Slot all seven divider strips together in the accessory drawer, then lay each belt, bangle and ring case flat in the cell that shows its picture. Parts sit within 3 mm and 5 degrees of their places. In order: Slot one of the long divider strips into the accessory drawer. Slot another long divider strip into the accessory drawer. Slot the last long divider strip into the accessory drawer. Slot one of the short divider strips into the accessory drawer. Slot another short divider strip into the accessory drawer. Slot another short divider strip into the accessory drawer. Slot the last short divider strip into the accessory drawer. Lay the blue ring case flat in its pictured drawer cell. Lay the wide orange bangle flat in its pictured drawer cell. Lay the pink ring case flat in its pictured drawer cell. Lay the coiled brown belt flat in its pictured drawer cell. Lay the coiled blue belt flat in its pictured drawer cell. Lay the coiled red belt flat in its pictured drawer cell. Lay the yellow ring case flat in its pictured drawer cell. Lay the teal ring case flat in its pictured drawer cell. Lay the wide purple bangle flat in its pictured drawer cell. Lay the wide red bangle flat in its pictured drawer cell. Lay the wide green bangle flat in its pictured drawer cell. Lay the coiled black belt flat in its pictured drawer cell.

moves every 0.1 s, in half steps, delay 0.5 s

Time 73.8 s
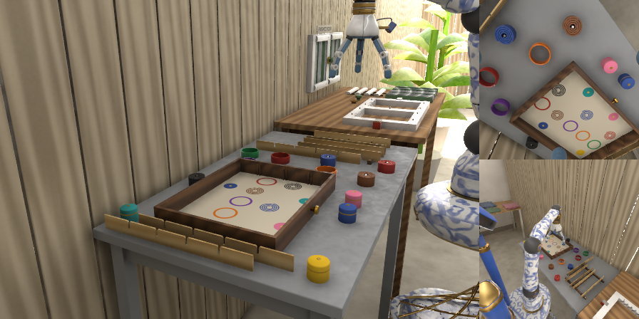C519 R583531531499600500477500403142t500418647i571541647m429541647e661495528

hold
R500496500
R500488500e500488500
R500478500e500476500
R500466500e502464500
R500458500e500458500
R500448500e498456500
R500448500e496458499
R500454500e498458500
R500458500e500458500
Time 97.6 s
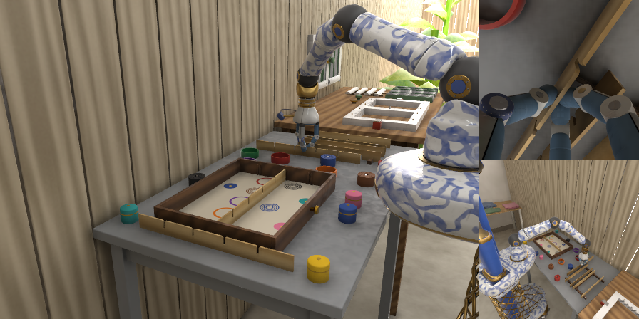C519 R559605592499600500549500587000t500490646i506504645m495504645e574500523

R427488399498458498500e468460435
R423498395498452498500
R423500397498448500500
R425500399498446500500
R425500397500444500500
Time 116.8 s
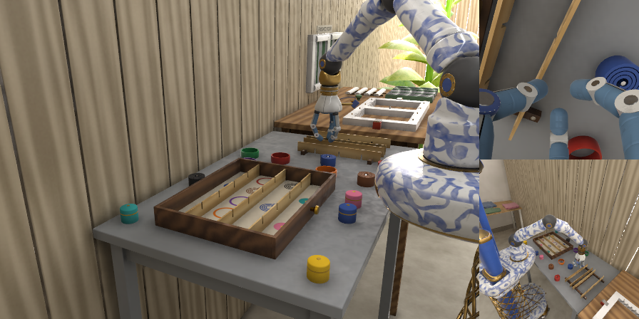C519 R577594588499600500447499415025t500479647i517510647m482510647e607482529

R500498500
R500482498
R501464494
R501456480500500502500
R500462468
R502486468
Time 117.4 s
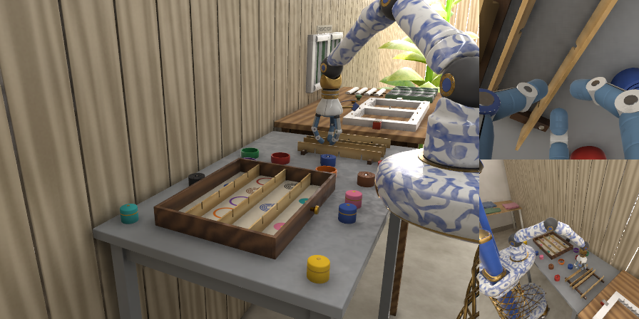C519 R578597591499600500450500413025t500479647i517510647m482510647e608486531

R501510476
R500514488
hold
hold
hold
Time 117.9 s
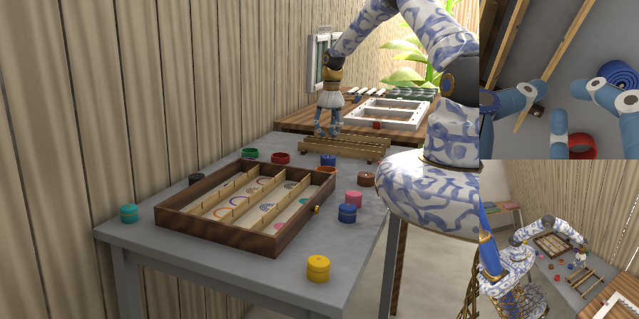C519 R578588586498600501451500413025t500479647i517510647m482510647e609478526

B500497500
B499490500
B497480500
B496471500
B495465500
B495462500
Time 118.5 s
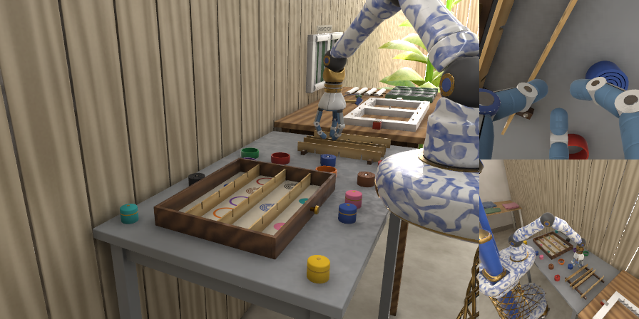C519 R578591584498600501450500413025t500479647i517510647m482510647e609478526

B495462500
B496465500
B497473500
B498482500
B499491500
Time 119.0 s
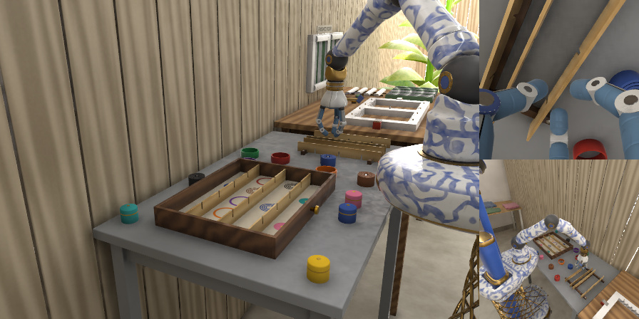C519 R583591595498600501450500413025t500479647i517510647m482510647e614478537

hold
hold
hold
hold
R502512502
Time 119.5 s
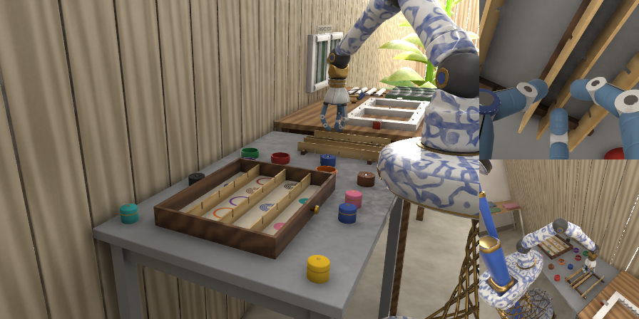C519 R588591611498600500450499413025t500479647i517510647m482510647e619478553

R502526502
R500530502
R500528500
R500516498
hold
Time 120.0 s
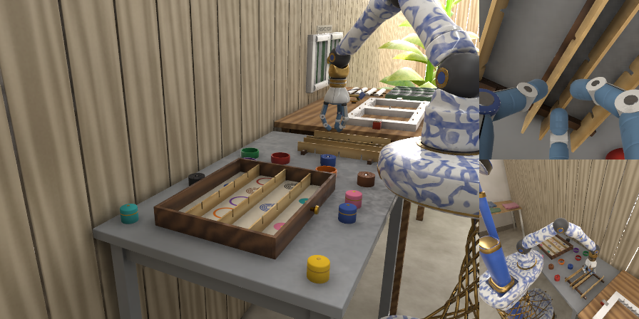C519 R588591611498600500450500413025t500479647i517510647m482510647e619478553

hold
hold
R497484494
R490470483
R476470456
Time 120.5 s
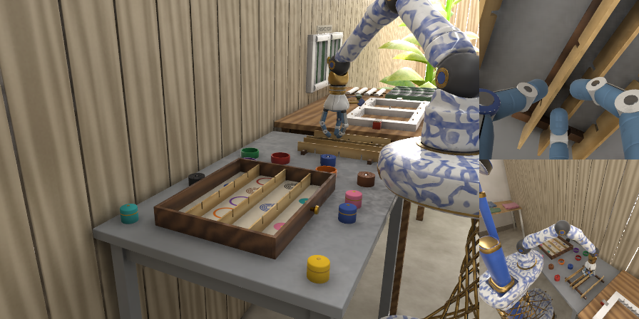C519 R589597611498600500450499413025t500479647i517510647m482510647e619482556

R464484435
R459498426
R463510430
R472522450
R485528474
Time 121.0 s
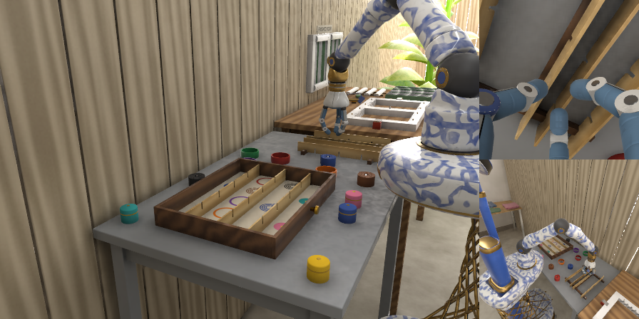C519 R586593607498600501450500413025t500479647i517510647m482510647e618477552

R495520489
hold
hold
hold
R503484506
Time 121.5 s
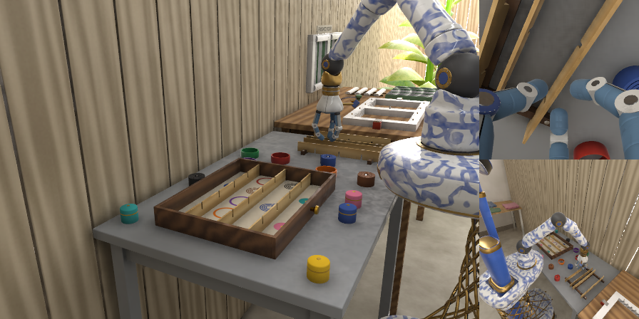C519 R578595592498600501451500413025t500479647i517510647m482510647e613473547

R510468517
R524470544
R536484565
R540500576
R539510570500498500500
R528522550
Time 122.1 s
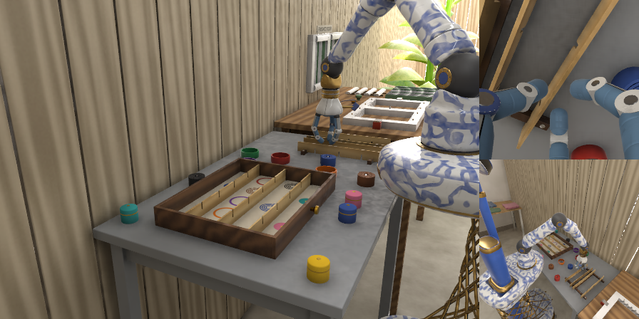C519 R578595592498600500451500413025t500479647i517510647m482510647e613473547

R514528528
R507518511
R502506502
hold
hold
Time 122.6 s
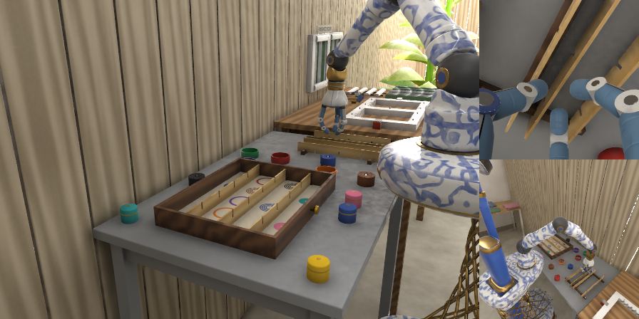C519 R587593608498600500451499413025t500479647i517510647m482510647e619478553

R495484491
R488470480
R476472456
R464486435
R459498426
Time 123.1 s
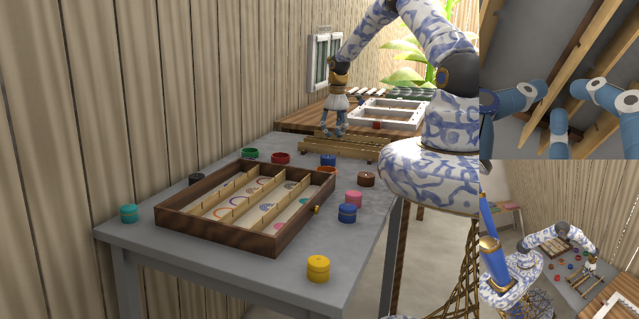C519 R589597612498600500451499413025t500479647i517510647m482510647e619482556

R463510429500502500500
R474522450
R485528474
R493518489
R499506496
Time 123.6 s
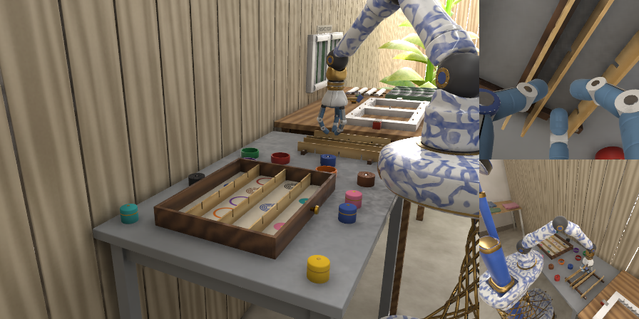C519 R584592603498600501451500413025t500479647i517510647m482510647e617475550

hold
hold
R500514502
R500526502498500498500t500504499i495497498m505497498
R500530502t500502500i499499500m501499500
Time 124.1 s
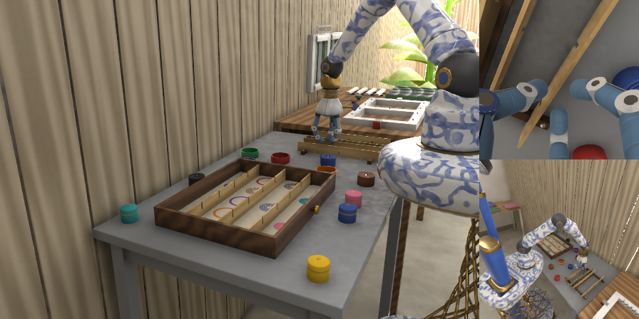C519 R577597591498600501450500413025t500479647i517510647m482510647e612473547

R500524500500498500500t500503499i496498499m504498499
R500512500t500499501i501501501m499501501
hold
hold
R500500498t500505500i496498500m504498500
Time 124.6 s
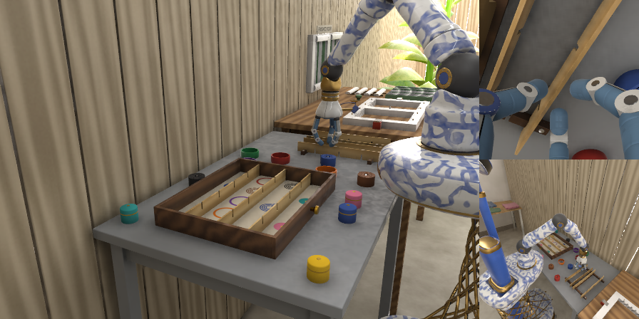C519 R578600591499600500450499413024t500480647i517510646m483510646e611476549

hold
R500500500t500506500i496497500
Rt500506500i496497500m504497500
Rt500506500i496497500m504498500
Rt500506500i496497500m504498500
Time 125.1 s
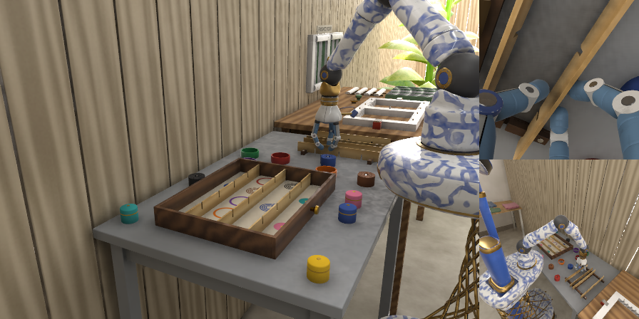C519 R578603591499600500451499413022t500481647i516509647m484509647e610478550

Rt500500499i500500499m505497500
Rt500500499
Ri501500499m505496499
Rt500507497i495496497m505496496
Rt500516492i484490490m516490488
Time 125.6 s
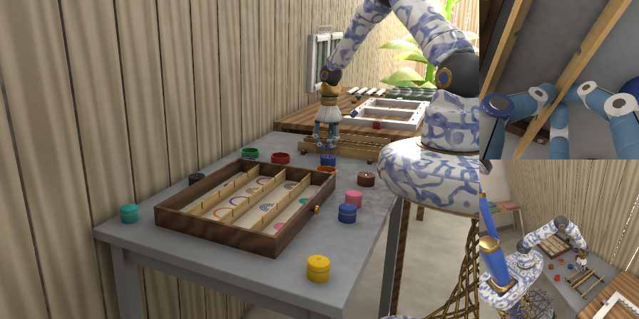C519 R578603591499600500451499413007t500489648i510506647m490507647e610477550

Rt500523486i475485481m524485479
Rt500525484i474484479m525483477
Rt500524485i475485480m524484478
hold
hold
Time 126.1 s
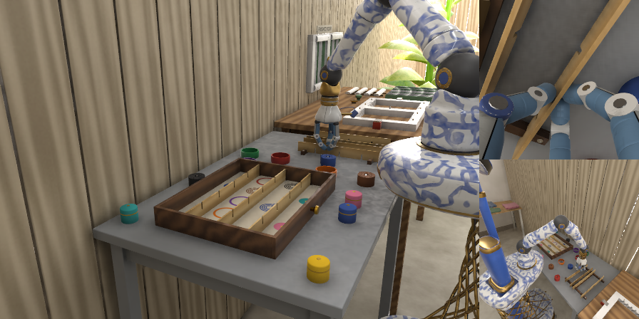C519 R578603591499600500451499413004t500489647i509506646m494505647e610478550

R500478500
R498454498
R495432493
R486426482
R460444454
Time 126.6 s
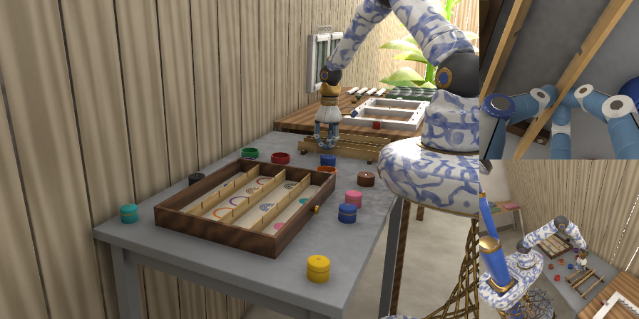C519 R578603591499600500451499413000t500491646i506505644m496505645e610478550

R433470425
R421488411498502498500
R419496409
R419500409498500498500
R419500409
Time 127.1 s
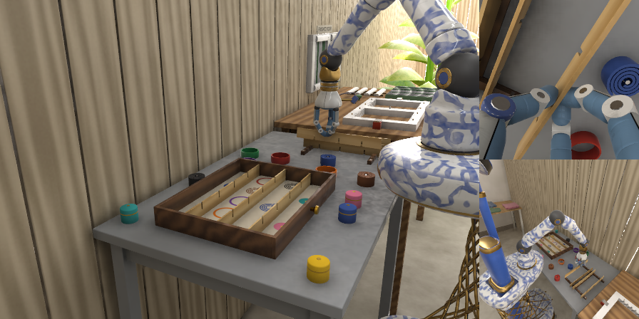C519 R575589588499600501451500413000t500491646i506505644m496505645e613470544

R419500409
R421500409
R419500409498500498500
R419500409
R419500409
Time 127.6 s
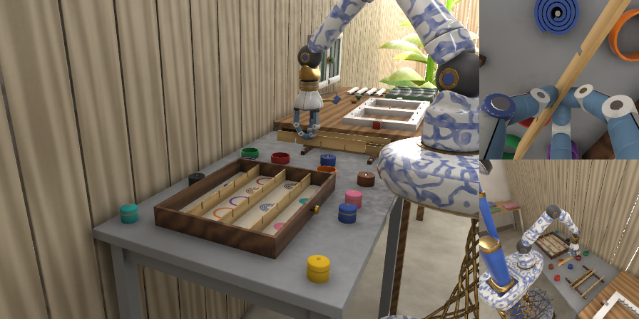C519 R554586564501600500451500413000t500491646i506505644m496505645e602465533

R421500411
R430504420
R440510432
R456516450
R472520468500500500500
